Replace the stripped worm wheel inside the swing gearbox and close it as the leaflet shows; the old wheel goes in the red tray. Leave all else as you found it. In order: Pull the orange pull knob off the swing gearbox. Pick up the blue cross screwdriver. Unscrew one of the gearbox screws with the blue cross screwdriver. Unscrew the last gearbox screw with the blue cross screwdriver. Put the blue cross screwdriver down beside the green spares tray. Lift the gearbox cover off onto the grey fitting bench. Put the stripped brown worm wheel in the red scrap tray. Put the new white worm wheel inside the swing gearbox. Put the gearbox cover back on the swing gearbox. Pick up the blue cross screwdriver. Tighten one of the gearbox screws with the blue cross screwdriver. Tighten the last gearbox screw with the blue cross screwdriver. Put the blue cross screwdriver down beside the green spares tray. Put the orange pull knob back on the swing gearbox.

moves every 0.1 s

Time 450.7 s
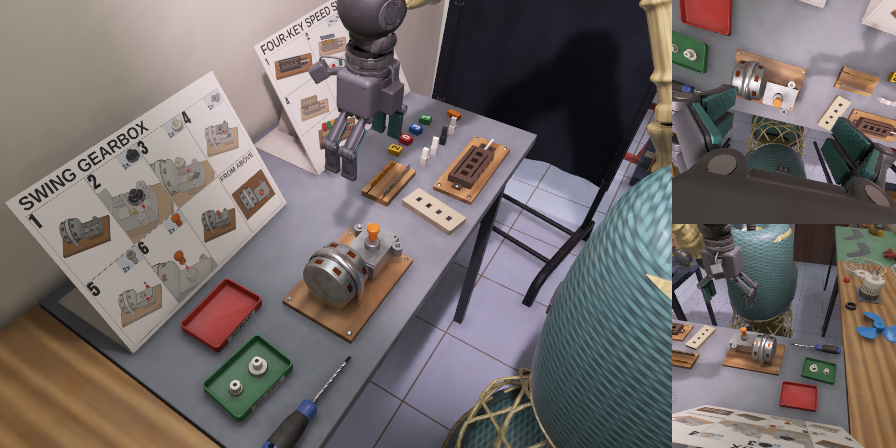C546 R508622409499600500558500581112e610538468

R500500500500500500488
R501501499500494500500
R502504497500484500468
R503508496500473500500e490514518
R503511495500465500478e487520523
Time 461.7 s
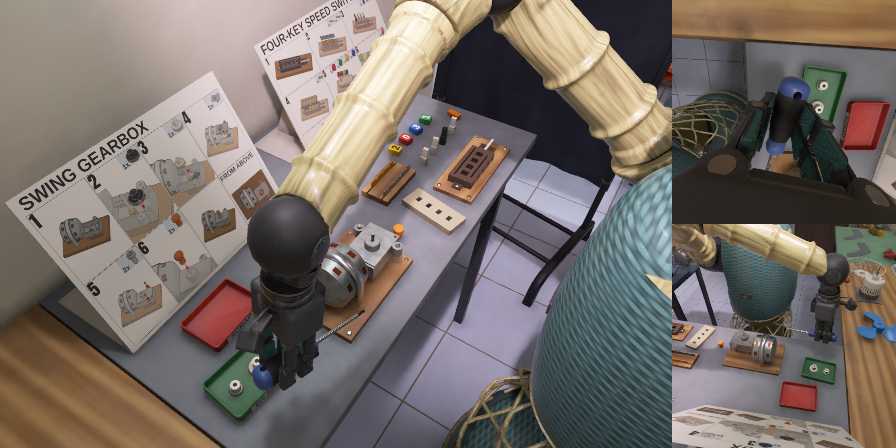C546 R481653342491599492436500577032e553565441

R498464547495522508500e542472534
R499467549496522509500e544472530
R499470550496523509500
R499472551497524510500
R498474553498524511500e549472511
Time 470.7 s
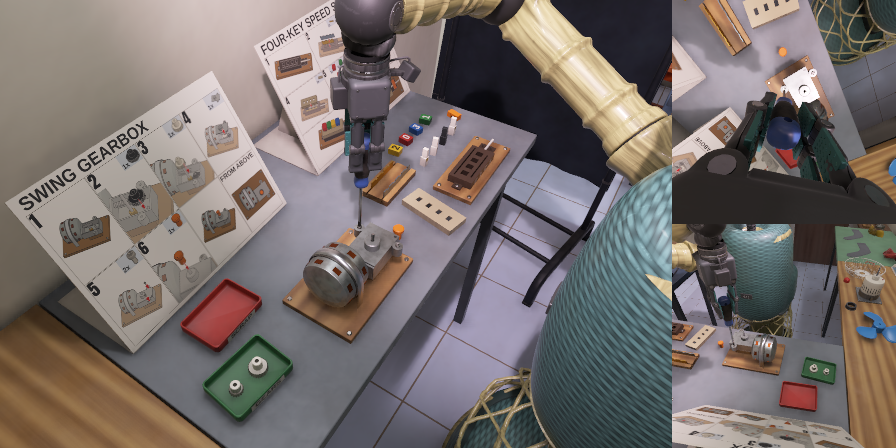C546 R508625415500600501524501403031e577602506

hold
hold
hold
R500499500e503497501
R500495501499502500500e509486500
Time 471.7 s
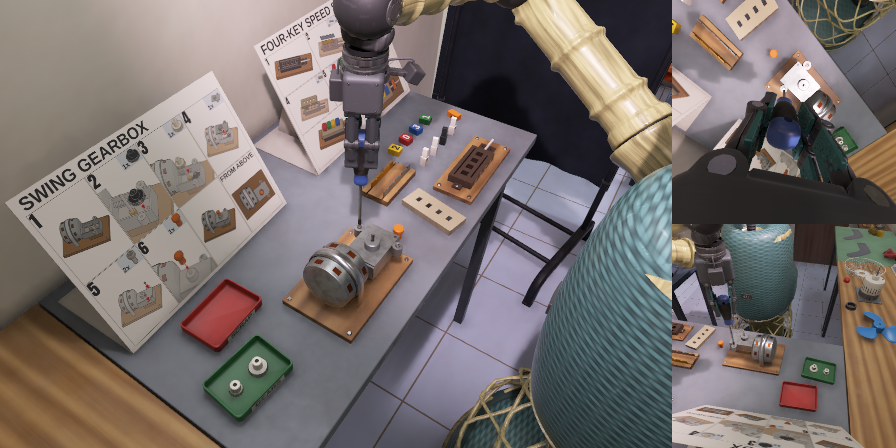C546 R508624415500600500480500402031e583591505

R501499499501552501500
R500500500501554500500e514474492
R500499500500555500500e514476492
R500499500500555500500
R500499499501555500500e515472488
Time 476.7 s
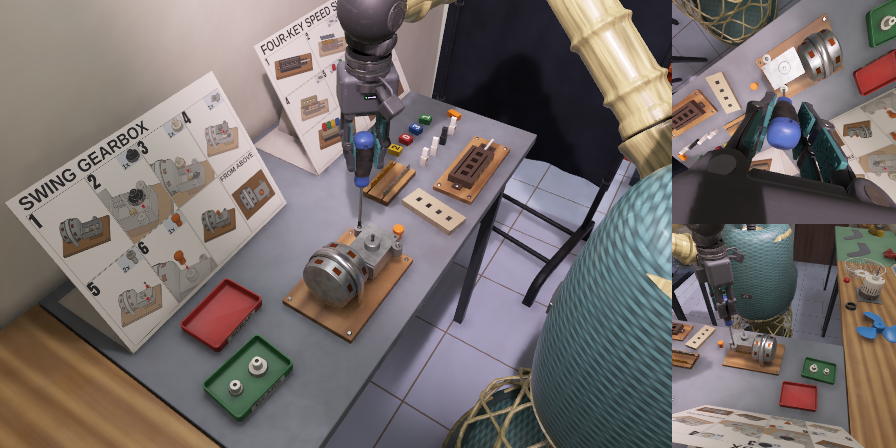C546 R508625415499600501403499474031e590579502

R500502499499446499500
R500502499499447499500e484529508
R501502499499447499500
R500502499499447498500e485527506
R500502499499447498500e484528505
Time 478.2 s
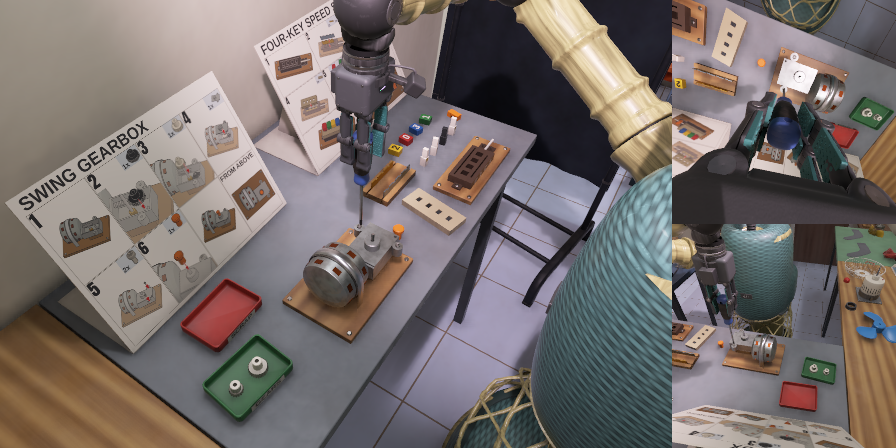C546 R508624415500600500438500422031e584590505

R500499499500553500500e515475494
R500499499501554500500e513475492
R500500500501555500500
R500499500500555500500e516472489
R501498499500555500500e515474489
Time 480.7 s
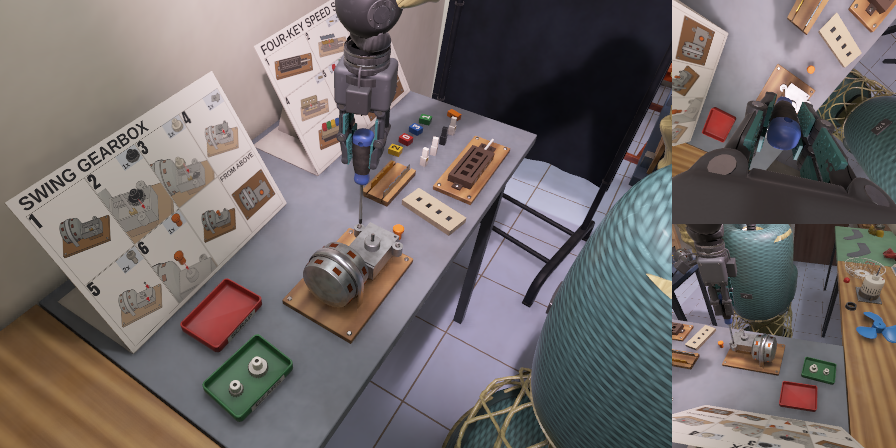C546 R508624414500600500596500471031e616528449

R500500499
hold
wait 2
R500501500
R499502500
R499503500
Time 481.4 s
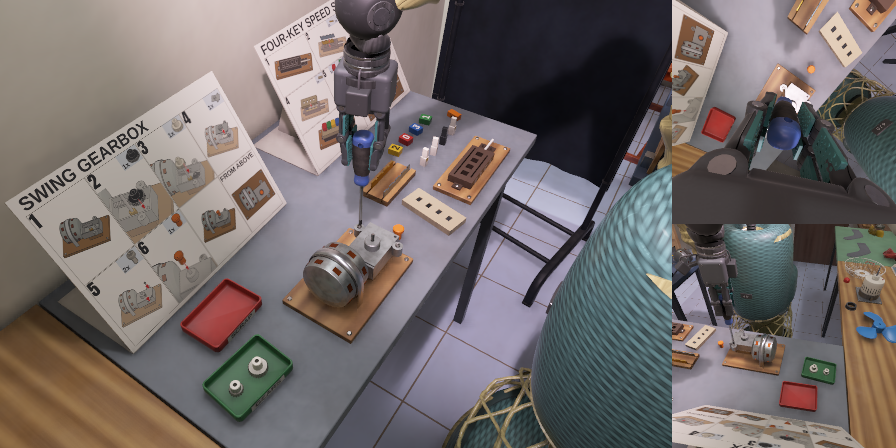C546 R508624414500600500596500471031e616528449

R500505500500496500500
R501504500500475500500e495511525
R501503500500453500500e491522545
R500503502499444499500
R500503501498442499500e485531549
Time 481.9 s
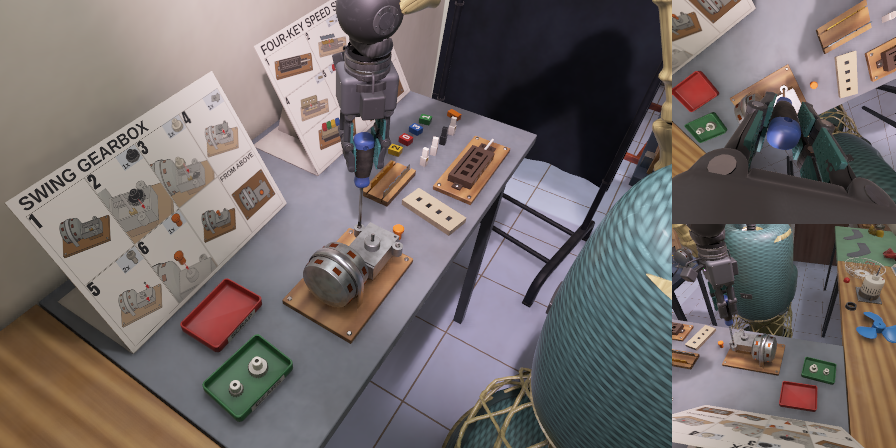C546 R508625414499600501596500529031e613535463

R500502500499442499500
R500502500499442499500e484532541
R500502500499442499500e483535540
R500502501499442499500
R500502501499442499500e483533531
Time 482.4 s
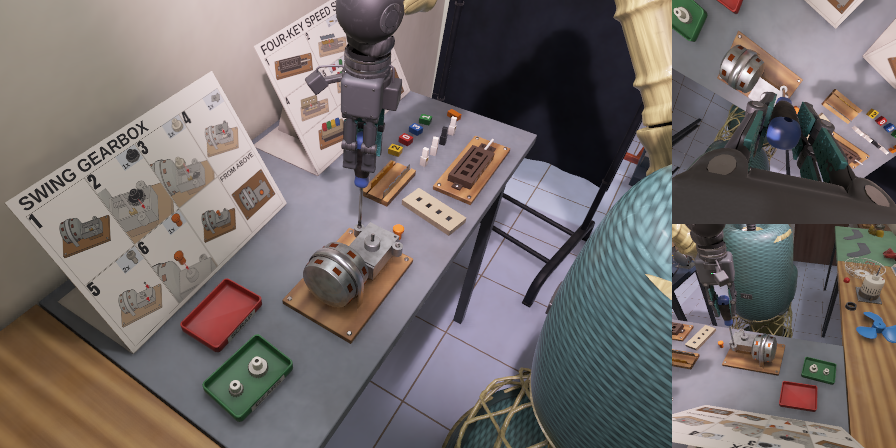C546 R508625414499600501516500599031e604552484

R500502500499442499500
R500502500499443499500e483533525
R500502500499444499500
R500502500499445499500e483531519
R500502500499445499500e483532518
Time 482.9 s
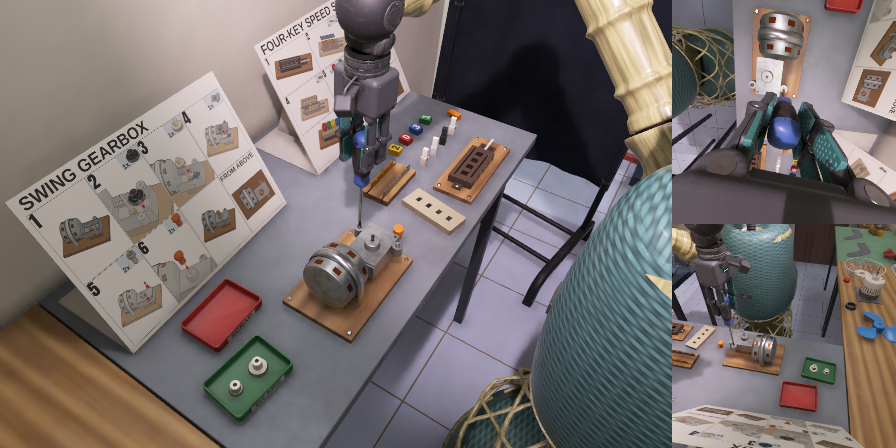C546 R508625415499600500420499560031e596568497

R500502500499445499500
R500502500499445499500e484529513
R500502499500445499500e483530512
R500502499500445499500e483529510
R500502499499445499500
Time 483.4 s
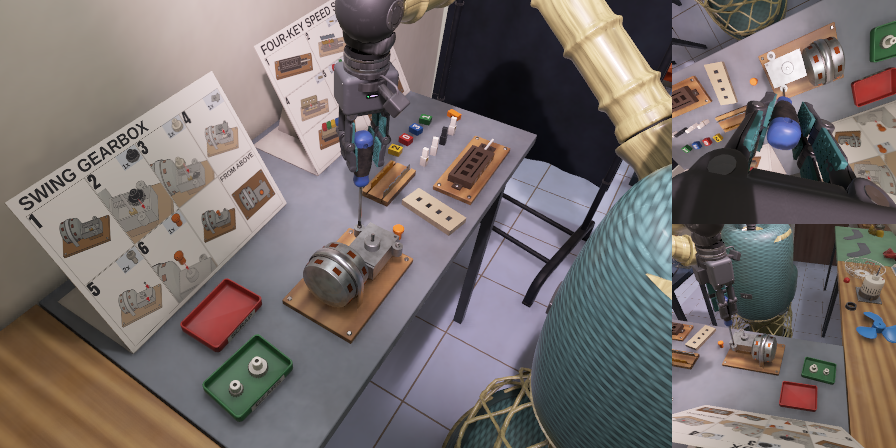C546 R508625415499600500408499460031e587584503

R500502499499447499500e485527507
R501502499500447499500e484529506
R501502500500447499500
R501502500499448499500e487525504
R500502500500448498500e485527503
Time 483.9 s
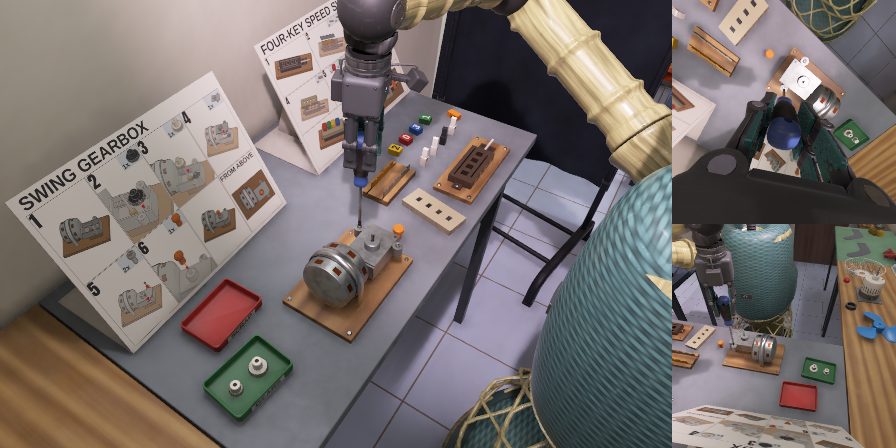C546 R508625415498600500486500401031e580598507

R500501500500451498500
R500498500500470498500
R501495500500492499500e503490498
R501495499501513499500e512473496
R500497499501529500500e513473496
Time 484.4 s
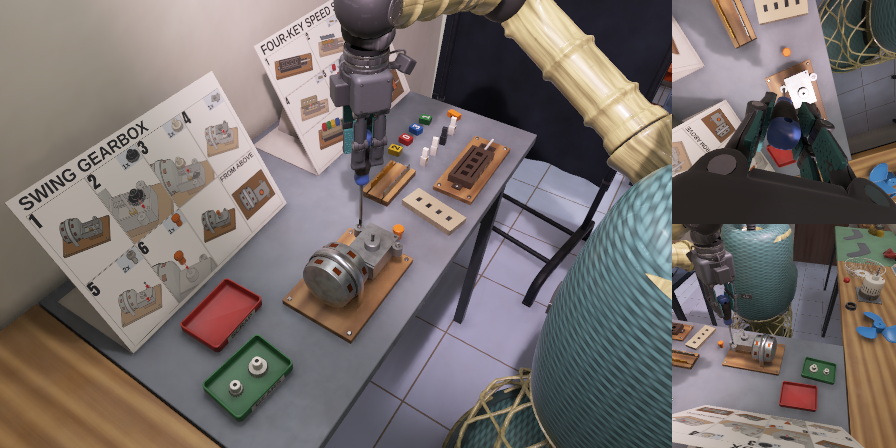C546 R508624415500600500524500403031e579598506

R500498500500535501500
R500499501500540500500e512481497
R500499500500547500500
R499499499501552500500e514475494
R500499500501554500500
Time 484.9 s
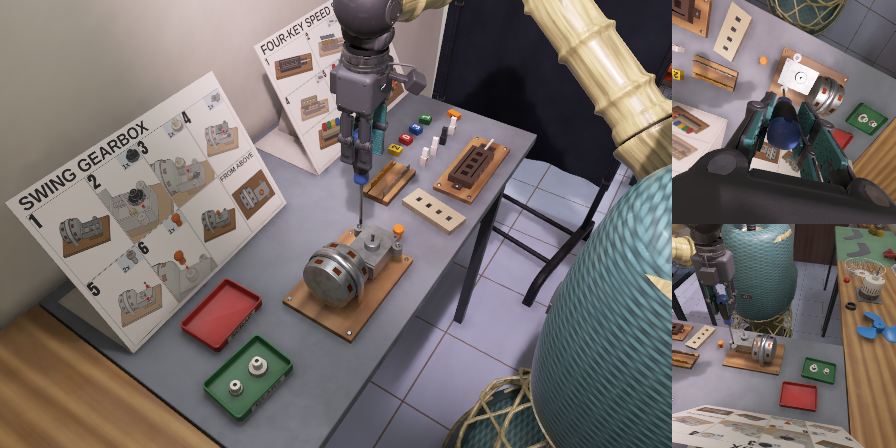C546 R508623415500600500444500417031e586585503

R500500500501555501500e515474492
R501499499500555501500
R500499500500555500500e515474489
R500499500501555500500
R500499499501555500500e515473485
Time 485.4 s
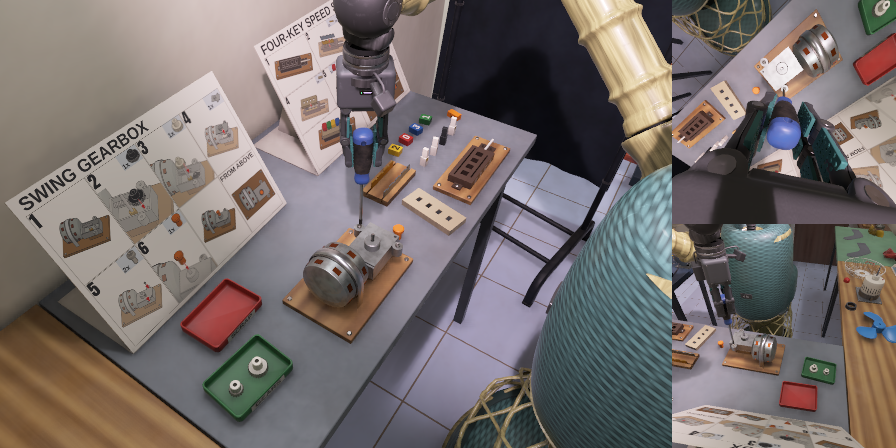C546 R508624415500600500400500508031e595570497

R501499499501555501500
R500499501500555501500e516472482
R500499500500556500500e515472481
R500499499500557500500e515471477
R500499499501558500500
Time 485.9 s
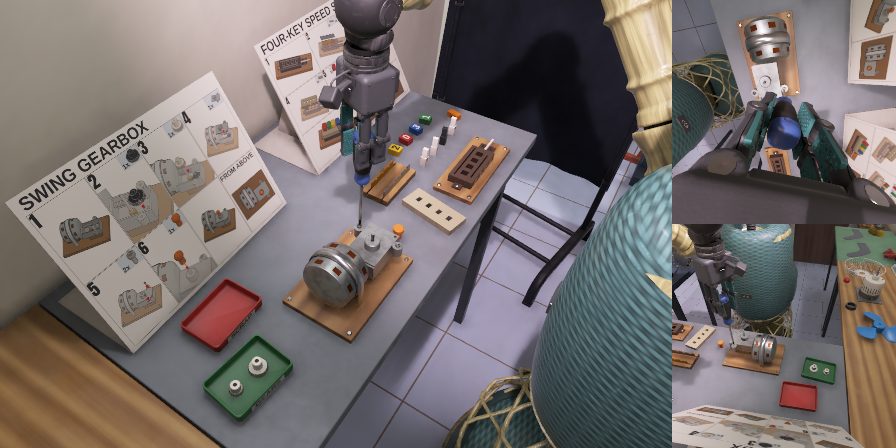C546 R508624415500600500460500591031e603554487

R501499499501557500500e515471472
R500499500501551500500e510482481
R499500501500545500500
R499499500500546501500e511479475
R501498498501551501500
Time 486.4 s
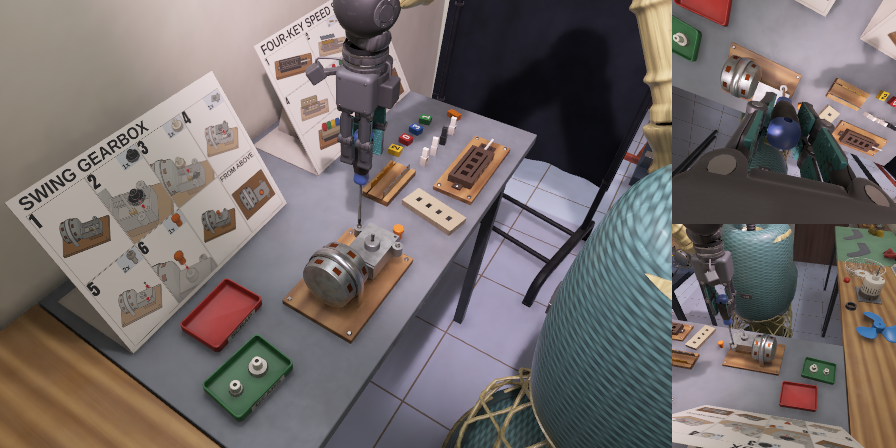C546 R508624415500600499553500585031e610542473

R501499499501556500500e513473459
R500499500500557500500
R500499500500558500500e511475452
R500499499501558500500
R499499500501546500500e507483456
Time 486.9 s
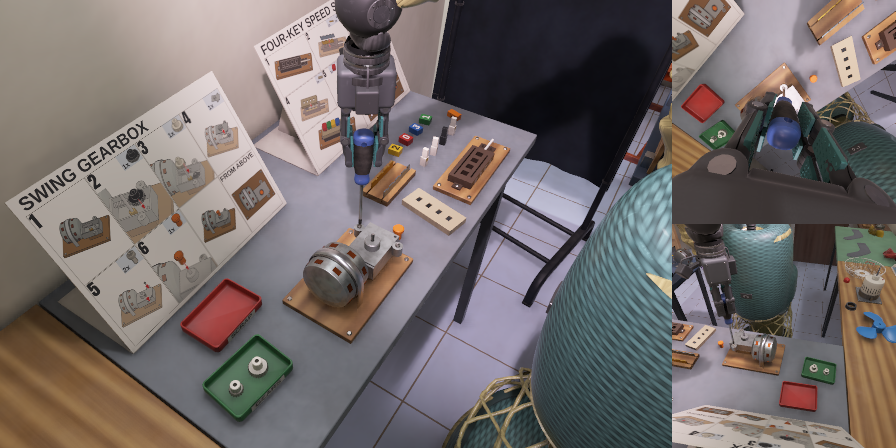C546 R508624414500600499600500491031e616527447

R500499500501523500500
hold
hold
hold
R499501499e499502507
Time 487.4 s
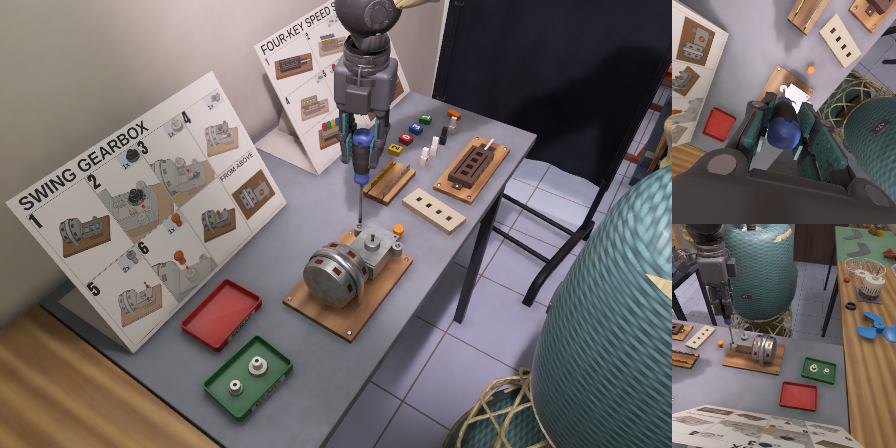C546 R508624414500600500596500471031e617525441

R499502499e498504512
R500504499e497505513
R500505499500496500500e497506516
R500503499499475500500e495512531
R500503500499453500500e491521546
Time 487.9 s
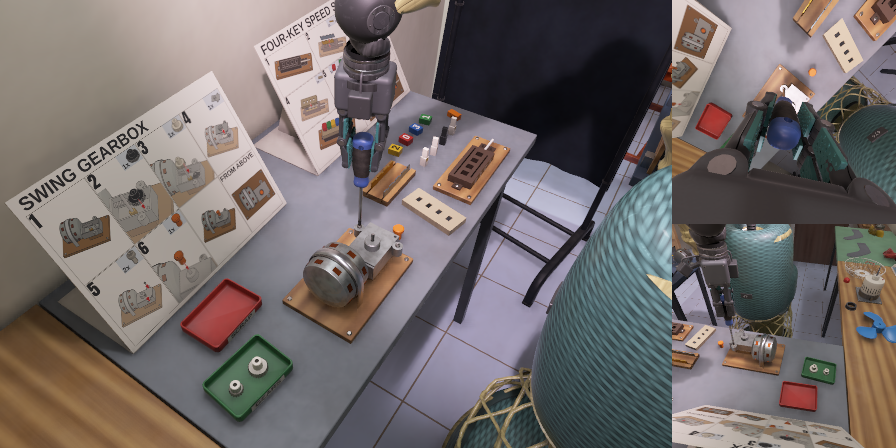C546 R508625414500600501599500487031e615529450

R500503501498444500500
R500503501498442500500e488529551
R501502500499441500500e486531548
R500502500499443500500
R500502500499448500500
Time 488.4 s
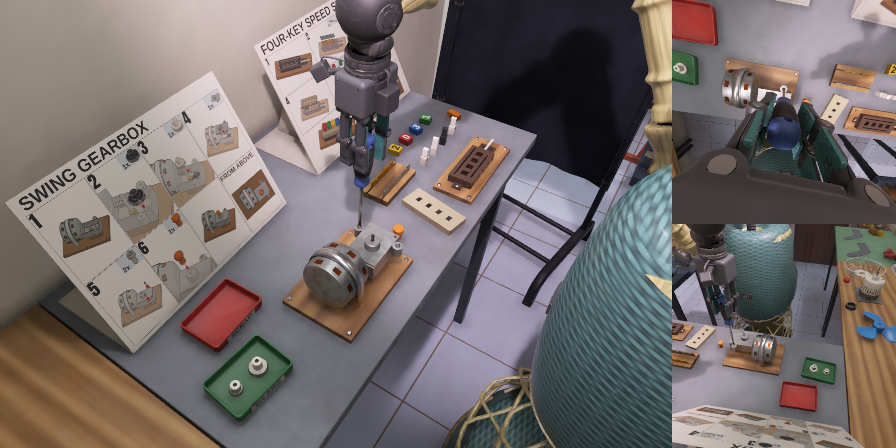C546 R508625414500600501557500582031e609543475

R500502500499454499500
R500502500499454499500
R500502500499449499500e486528528
R500502500499444499500
R500502501499444499500e484532526
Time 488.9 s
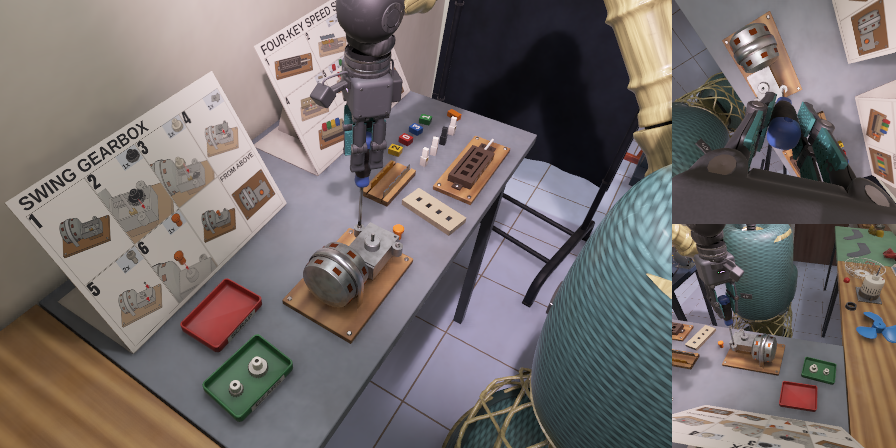C546 R508625414499600501466499594031e602556488

R500502500499445499500
R500502500499445499500e484531521
R500502500499444499500
R499502500499444499500e484531517
R500502499499445499500e483532515
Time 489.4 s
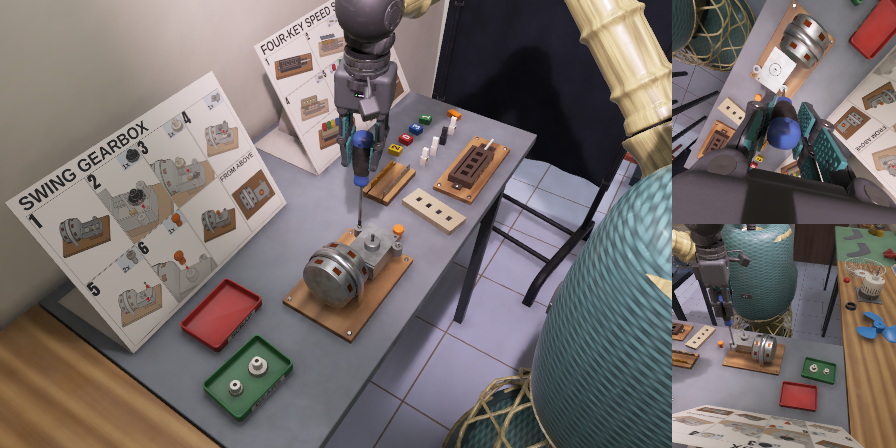C546 R508625415499600501401499515031e594572499

R500502499499445499500
R500502499499445499500e484529512
R500502499499446499500
R500502499499447499500e485528508
R501502499499447499500
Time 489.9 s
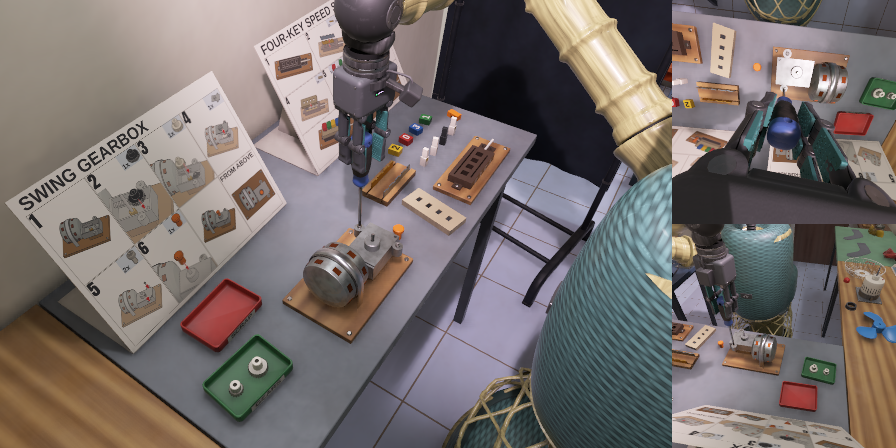C546 R508625415499600500437500423031e585587504

R501502499499447499500e485528506
R501502500499447499500
R500502500499447499500e485526504
R500500500500456499500e485524502
R500497499500477499500e488516499
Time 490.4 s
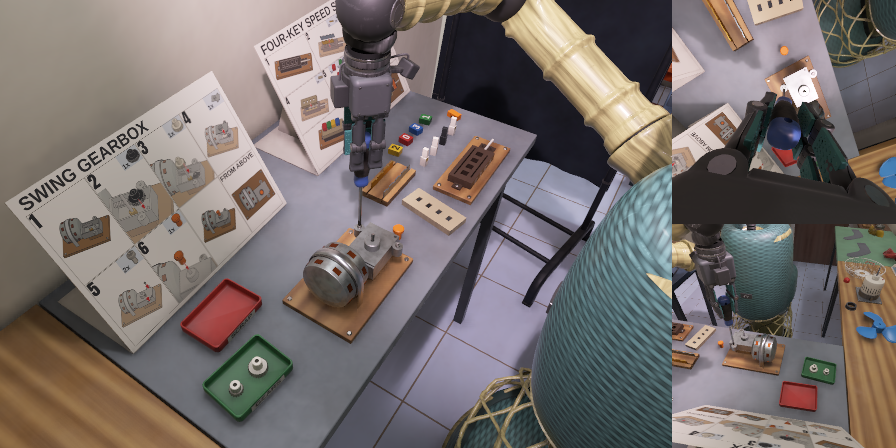C546 R508624415499600500528500404031e578601507

R500494499500502499500e495504498
R501495499501528500500e504489498
R500499499501546500500e511480498
R500499499500552500500
R500499500500553500500e514476497
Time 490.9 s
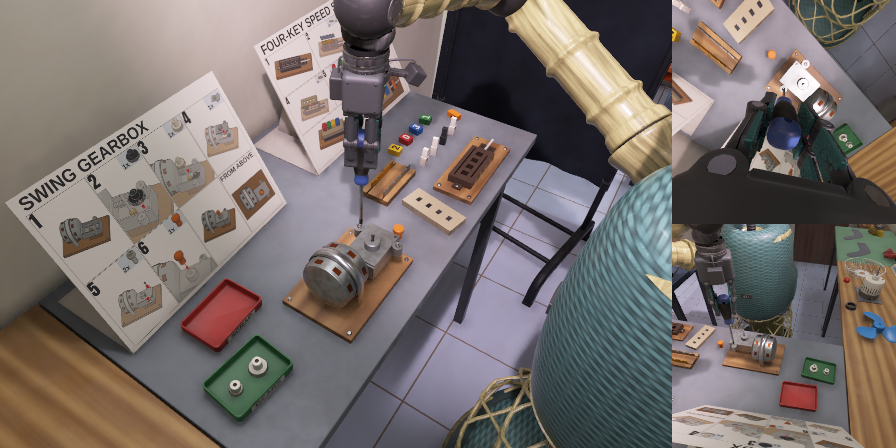C546 R508623414500600500474500403031e581595505

R500499500500553500500
R500500500500552500500e514476495
R500499500501553501500e514476494
R500499500501554501500
R500499500500555500500e516473490
